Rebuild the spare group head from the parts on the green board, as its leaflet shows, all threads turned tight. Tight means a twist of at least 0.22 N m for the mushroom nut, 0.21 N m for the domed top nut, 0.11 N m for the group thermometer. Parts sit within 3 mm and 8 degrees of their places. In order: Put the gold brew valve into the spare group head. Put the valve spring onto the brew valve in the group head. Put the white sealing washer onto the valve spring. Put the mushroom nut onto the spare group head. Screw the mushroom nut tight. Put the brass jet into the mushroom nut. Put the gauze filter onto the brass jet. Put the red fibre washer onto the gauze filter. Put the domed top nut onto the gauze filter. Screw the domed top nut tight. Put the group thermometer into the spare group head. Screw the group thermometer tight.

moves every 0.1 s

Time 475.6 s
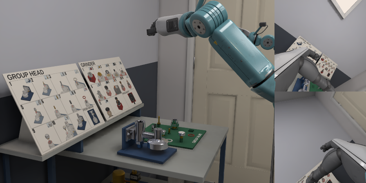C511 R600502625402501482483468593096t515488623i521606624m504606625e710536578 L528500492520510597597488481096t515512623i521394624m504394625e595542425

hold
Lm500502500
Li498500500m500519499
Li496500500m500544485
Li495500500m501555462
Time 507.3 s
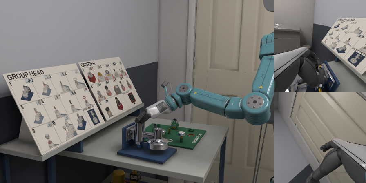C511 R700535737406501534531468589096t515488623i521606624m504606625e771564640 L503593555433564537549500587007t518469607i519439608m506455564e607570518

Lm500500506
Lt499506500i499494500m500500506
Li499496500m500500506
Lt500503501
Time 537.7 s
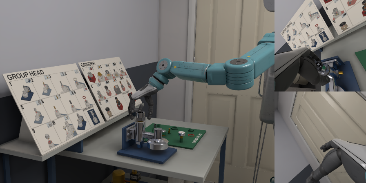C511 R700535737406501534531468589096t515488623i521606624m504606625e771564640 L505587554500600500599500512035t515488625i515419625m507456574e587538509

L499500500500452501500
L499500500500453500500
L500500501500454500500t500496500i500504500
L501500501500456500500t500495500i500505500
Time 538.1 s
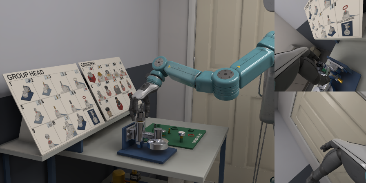C511 R700535737406501534531468589096t515488623i521606624m504606625e771564640 L505587554499600501570500571033t515486625i515420626m507456574e581549524

L501501501499462499500i500505500
L501501501499474499500t500496500i500505500
L500501500499486499500t500496500i500505500
L500501499500495500500t500496500i500505500
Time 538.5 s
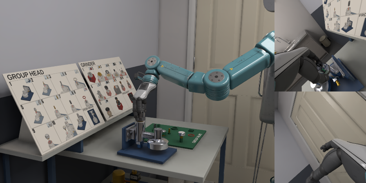C511 R700535738406501534531468589096t515488623i521606624m504606625e771564640 L505587554500600500543500590025t516481625i515426626m507456574e576552537

L500500500500502500500t500495500i500505500
L500500500500510500500t500495500i500501500
L500500500500519500500t500495500
L500500500500532500500t500497499i501506499e512491466
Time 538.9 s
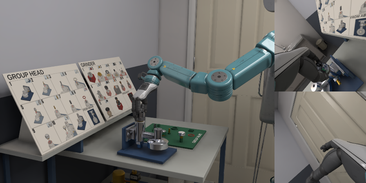C511 R700535738406501534531468589096t515488623i521606624m504606625e771564640 L505587554500600500560500580022t516478625i515426626m507456574e578552533

L500500499500542500500t499493498i501511498m500500497
L500501499500546500500t499491498i501513498
L501500500501548500500t499489498m500500497
L501500500501549499500t499487497i501512497m500500497
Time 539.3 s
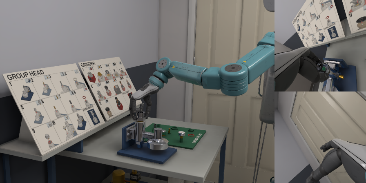C511 R700535738406501534531468589096t515488623i521606624m504606625e771564640 L505587554500600500597500525021t516478624i515428626m507456571e585543515

L501500500500549499500m500500497
L500500500500548500500t500489498i502513497m500500497
L500500500501547500500m500500497
L500499499501544500500
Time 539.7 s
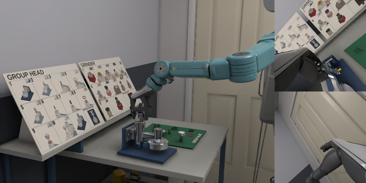C511 R700535737406501534531468589096t515488623i521606624m504606625e771564640 L506588554500600499591499458020t516477624i515428625m507456567e588531506

L499499499501541500500t500490498m500500497
L499500499500539500500
L500500500500537500500t499492498i501511498m500500498
L500499501500526500500t499497499i500504499m500500501
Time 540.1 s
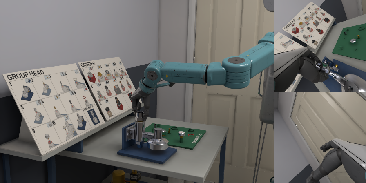C511 R700535738406501534531468589096t515488623i521606624m504606625e771564640 L505588554500600500557500418021t516478624i515428625m507456565e585537511

L500499501500513500500t499500500i500499500
Lt500501500i500498500
Li500497500
Lt500501500i500497500
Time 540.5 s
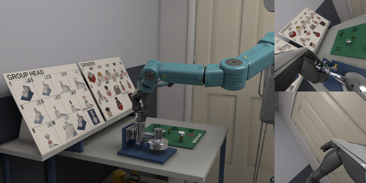C511 R700535737406501534531468589096t515488623i521606624m504606625e771564640 L505587554500600500551500414024t516480624i515426625m507456566e584538514

Lt500505500i500495500m500500501
Lt499509500i500493500m500500504
L500501499500496500500t499507500m500500506
L500501499500490500500i500497500m500500506
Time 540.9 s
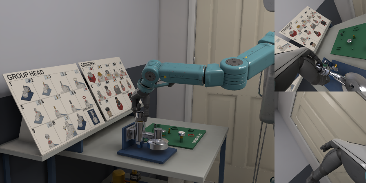C511 R700535738406501534531468589096t515488623i521606624m504606625e771564640 L505588554500600500555500416035t515488625i515419625m507456571e584538513

L499500499500479500500t500501500
L500500499500468500500
L501500500500463500500m500500501e508477484
L501500502500461500500e508498492
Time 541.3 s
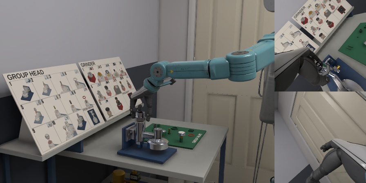C511 R700535737406501534531468589096t515488623i521606624m504606625e771564640 L506588554501600499586499449036t515488624i515419625m507456574e588531507

L500500502500459500500e504513500
L499501500501456501500
L499500499500454501500
L499500499500453501500
